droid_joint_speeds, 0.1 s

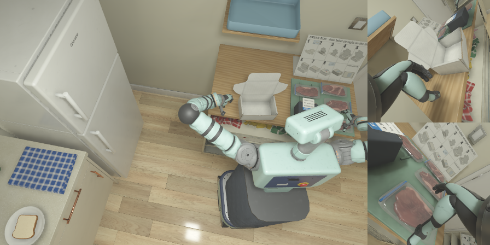R joints 42 120 -79 129 34 -27 97, 332 -484 937, 1 -1 -100, 97 -24 1, 81, tips 13 -26 94, 18 104 94, 3 103 96. L joints 130 84 -148 124 -23 5 118, 431 229 1016, 11 -13 -99, -63 75 -17, 35, tips 13 -15 104, 18 -63 105, 3 -63 105. Torso joints 279. Base. Camera -291 491 2250, 44 0 -90, -2 -100 -1

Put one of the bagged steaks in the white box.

[-0.02, -0.30, -0.21, -0.15, -0.59, -0.10, 0.51, 0.00, 0.000, 0.000, 0.000, 0.000, 0.000, 0.000, 0.000, 0.000, 0.000, 0.01, 0.00, -0.01, 0.01, 0.00, -0.01, 0.00, 0.56, 0.000, 0.000, 0.000, 0.000, 0.000, 0.000, 0.000, 0.000, 0.000, 0.000, 0.000, 0.000, 0.00]
